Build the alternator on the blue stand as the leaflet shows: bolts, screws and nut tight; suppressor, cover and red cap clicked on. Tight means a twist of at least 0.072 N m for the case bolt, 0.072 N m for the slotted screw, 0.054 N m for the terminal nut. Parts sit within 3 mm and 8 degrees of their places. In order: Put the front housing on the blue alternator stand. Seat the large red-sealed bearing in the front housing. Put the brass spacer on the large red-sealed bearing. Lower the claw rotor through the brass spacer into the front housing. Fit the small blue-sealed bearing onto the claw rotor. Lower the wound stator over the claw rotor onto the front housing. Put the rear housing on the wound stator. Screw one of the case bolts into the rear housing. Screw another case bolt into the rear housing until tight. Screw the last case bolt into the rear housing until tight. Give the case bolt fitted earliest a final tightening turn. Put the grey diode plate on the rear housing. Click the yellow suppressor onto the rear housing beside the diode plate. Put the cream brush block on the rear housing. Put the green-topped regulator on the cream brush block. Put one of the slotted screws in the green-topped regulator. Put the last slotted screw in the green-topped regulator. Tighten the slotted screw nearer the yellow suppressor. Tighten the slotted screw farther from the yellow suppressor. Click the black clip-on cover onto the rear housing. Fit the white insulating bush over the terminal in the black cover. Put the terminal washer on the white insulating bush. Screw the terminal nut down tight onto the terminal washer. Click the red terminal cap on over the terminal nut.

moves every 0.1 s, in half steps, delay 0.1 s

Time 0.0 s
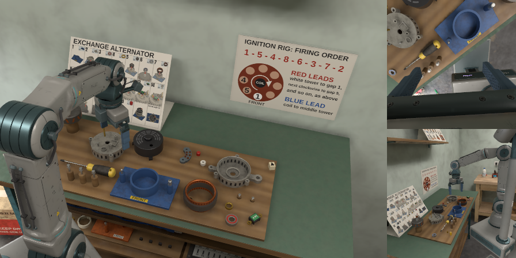C542 R450709474500600500565500424110e428629392

hold
R500496500
R500484500e500484500
R500468500e500466500
R500454500e500454500
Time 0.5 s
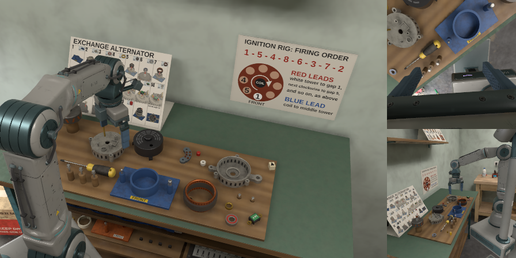C542 R450707474500600500565500424110e428628391

R500444500e500454498
R500444500e500456498
R500452500e500456498
R502458500e500456500
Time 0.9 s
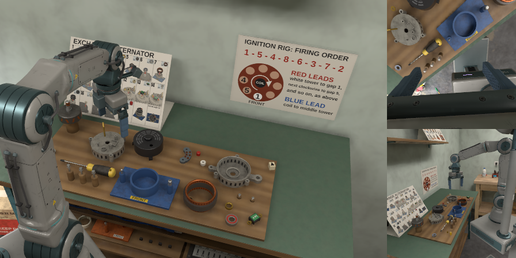C542 R450696474500600500565500424110e428619391

R500458500e500456500
R500460500e500456500
R500458500e500456500
R500462500e500456502
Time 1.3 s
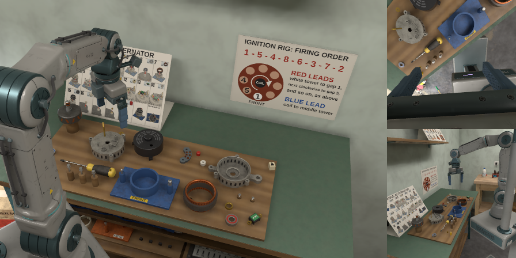C542 R450687474500600500565500424110e428610391

R500474500e500460502
hold
hold
hold
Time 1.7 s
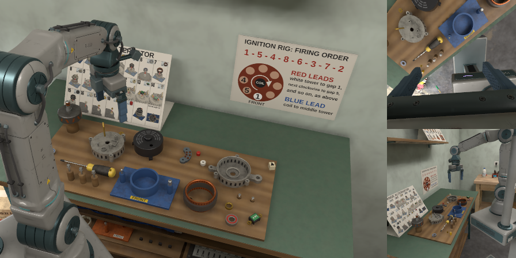C542 R450683474500600500565500424110e428602392

R500496500
hold
B498500498
B490500490
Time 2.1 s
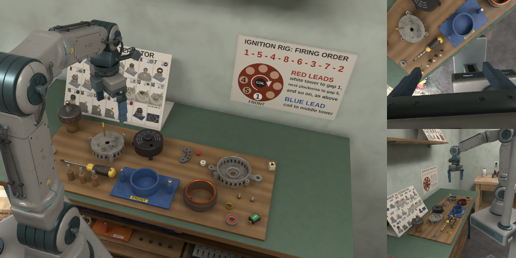C542 R450683474500600500565500424110e428603392

B476500476
R499498496 B461501461
B449502449
R499498496 B441503441
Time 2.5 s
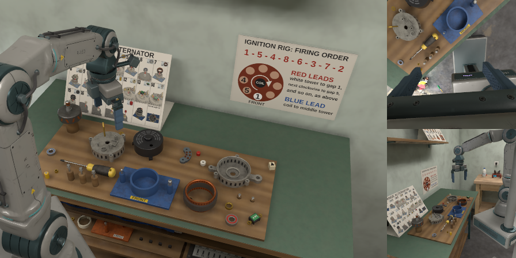C542 R449683464500600500559500419110e422603386

R500500498 B438504438
B439504440
B445503447
B455502459
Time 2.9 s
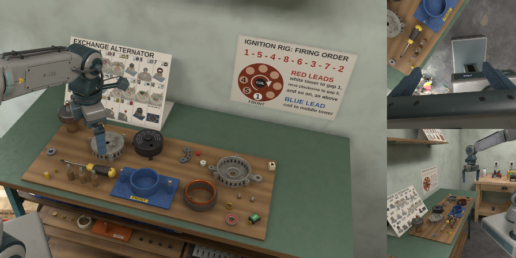C542 R443683441500600500544500410110e403603369

B469501471
B484501485
R503500503 B497500493
B503500490
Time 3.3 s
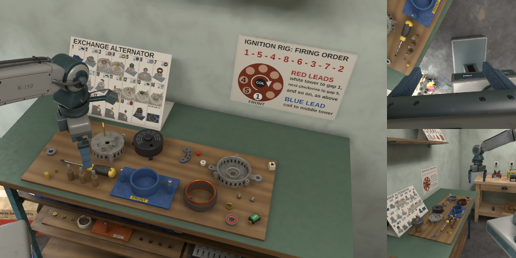C542 R438683432500600500537500407110e391603362

B506500479
B507500465
R501500498 B509500454
B510500445
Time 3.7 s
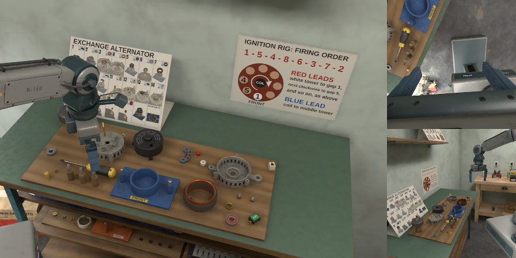C542 R446683429500600500531500405110e393603362

B512500437
B514499431
R501500498 B516499424
B516499419
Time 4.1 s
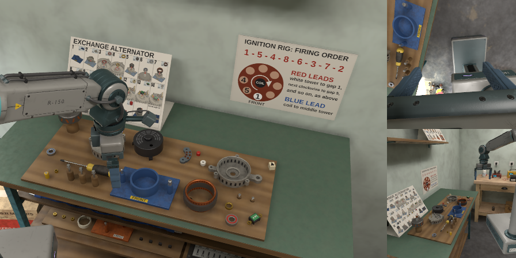C542 R463683417500600500513500401110e399603360

B517499416
B517499414
B518499413
B517499413
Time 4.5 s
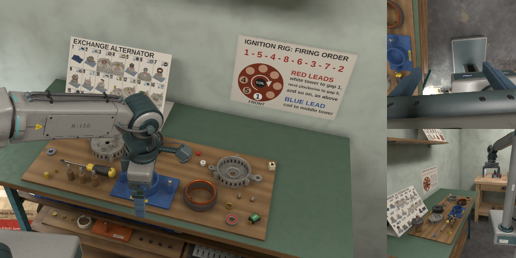C542 R483683396500600500490500400110e407603356

B517499416
B516499420
B515499426
B513499432
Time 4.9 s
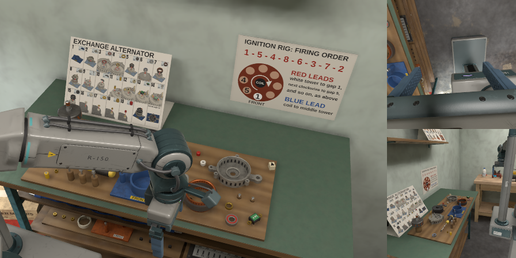C542 R496683372500600500467500405110e414603350

B512499441
B510499450
R500500502 B509499460
B506500471
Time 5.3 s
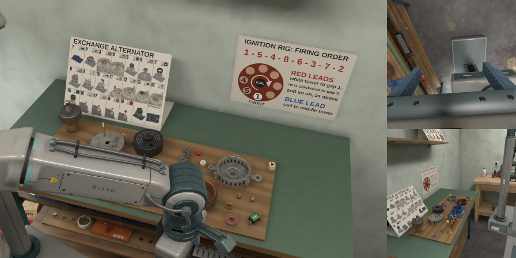C542 R502683353500600500452500412110e417603345

B504500482
hold
R499500502 B501500502
B502500509
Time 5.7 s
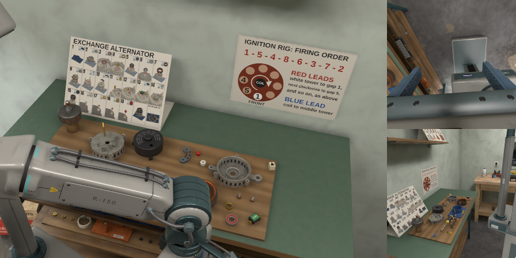C542 R504683348500600500448500414110e419603343

B504500516
B505500523
B506500529
B508500535
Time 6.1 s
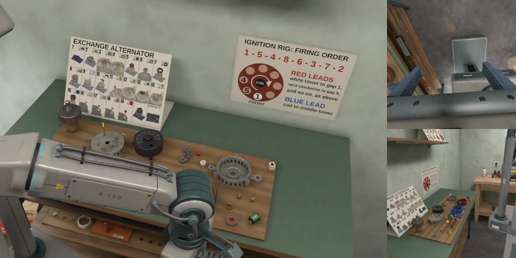C542 R505683352500600500452500412110e420603343

R500498502 B510500540
B511500545
B512500550
B513500556
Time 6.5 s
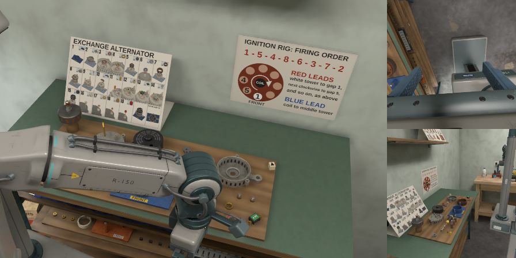C542 R508683363500600500463500407110e424603344

B514501561
B515501566
B516501569
B518501573
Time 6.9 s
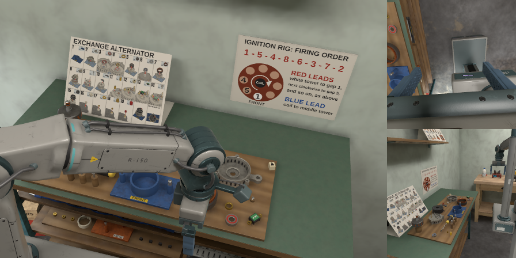C542 R509683379500600500480500402110e430603345

R500500500 B519501577
B519501581
B519502584
R498500500 B520502587
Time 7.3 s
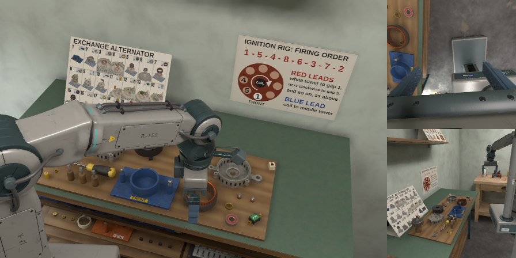C542 R508683398500600500502500400110e437603348

B521502588
B521502589
B521502590
B521502591
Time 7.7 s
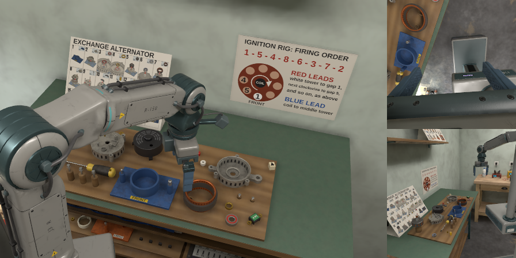C542 R500683420500600500527500404110e445603354

B522502590
B522502590
B521502590
B521502589
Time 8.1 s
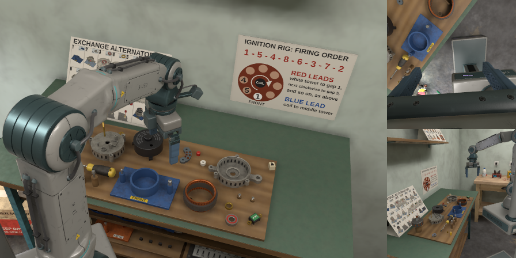C542 R487683440500600500551500414110e450603361

B521502586
B520502583
B519502581
B519502579
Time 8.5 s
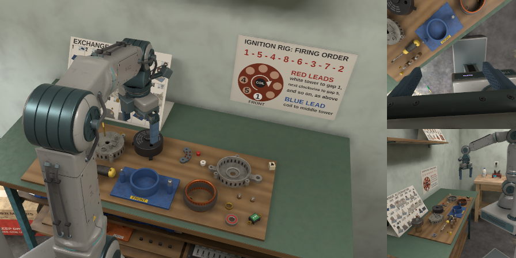C542 R470683455500600500571500429110e454603370

B518502576
B517502572
B516502567
B515502563
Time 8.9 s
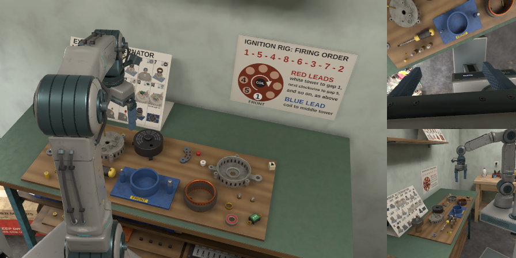C542 R452683464500600500584500446110e455603378

B514501558
B513501554
B511501549
B510501544
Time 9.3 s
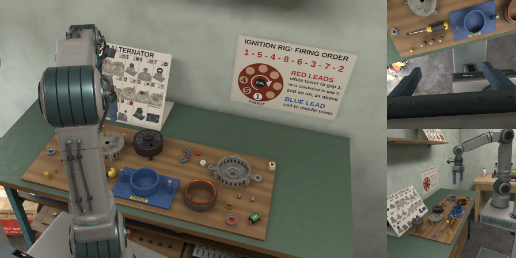C542 R438683469500600500592500461110e455603384

R502500500 B509501538
B508501532
B506501526
B504501520
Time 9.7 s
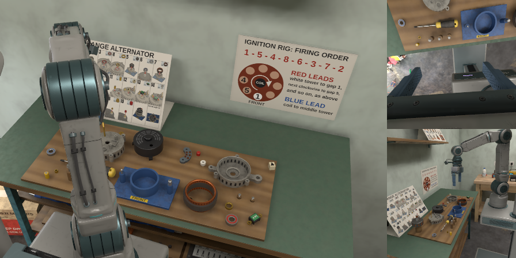C542 R429683470500600500596500471110e454603389

B503501515
R502500500 B502501509
hold
hold
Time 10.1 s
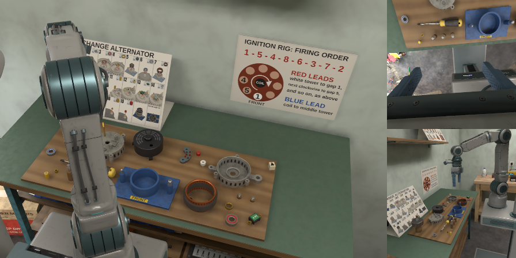C542 R426683471500600500597500474110e454603390

hold
hold
hold
R526514504500500500460 B500500500
R555530507500500500460
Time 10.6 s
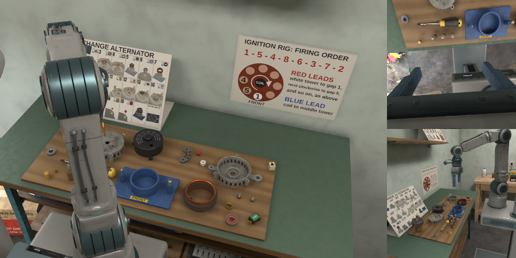C542 R426683471500600500597500474110e454603390

R581544511500500500460
R592550513500500500486
R598554513
R600554513
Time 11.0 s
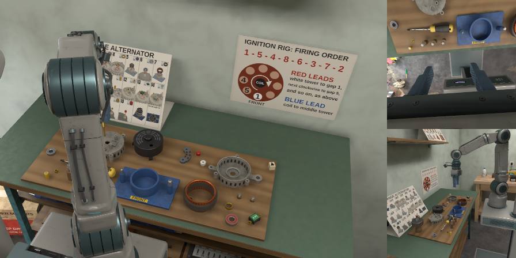C542 R440691473500600500597500474066e455603392

R600554513
R598554513
R598554513
R600554513
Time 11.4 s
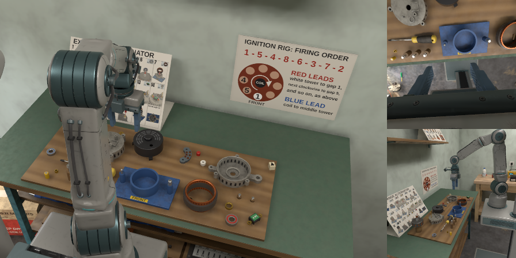C542 R461702476499600500597501474066e456603399

R600554513
R598554515
R598552515
R598554513
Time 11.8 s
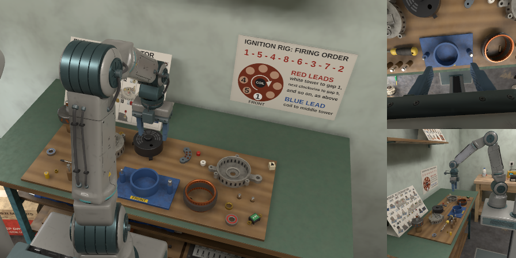C542 R481714480499600500597501474066e458606411

R600554513
R598554513
R598554515
R598554515
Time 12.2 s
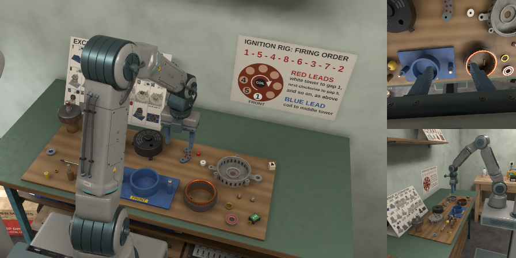C542 R501725483499600500597501474066e465611425

R598554513
R598554513
R600554513
R598554513
